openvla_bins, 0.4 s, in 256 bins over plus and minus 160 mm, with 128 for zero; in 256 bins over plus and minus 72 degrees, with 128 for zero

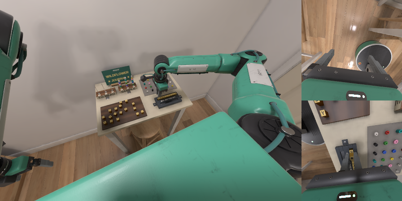R 51 -41 638, 0 59 81, -35 -75 56, 13. L -503 304 433, 0 60 80, 91 -33 25, 110. Base. Head -24 53. Camera 562, 0 -60 -80

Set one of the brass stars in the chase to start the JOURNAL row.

200 130 130 128 128 128 0 128 128 128 128 128 128 255 128 128 128 128 128
